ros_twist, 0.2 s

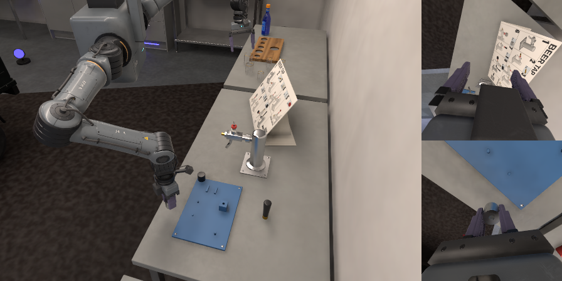R 240 -487 73, 1 0 -100, 58 -81 1, 33. L 544 264 352, 12 -11 -99, 99 4 11, 94. Base. Camera 415 -1165 942, -2 76 -64, 100 2 -1

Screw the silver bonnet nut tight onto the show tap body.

right_twist: {linear: {x: 0.138, y: 0.171, z: 0.117}, angular: {x: 0.02, y: 0.04, z: 1.00}}
right_gripper: {position: 0.000}
left_twist: {linear: {x: 0.000, y: 0.000, z: 0.000}, angular: {x: 0.00, y: 0.00, z: 0.00}}
left_gripper: {position: 0.094}
cmd_vel: {linear: {x: 0.000, y: 0.000}, angular: {z: 0.00}}
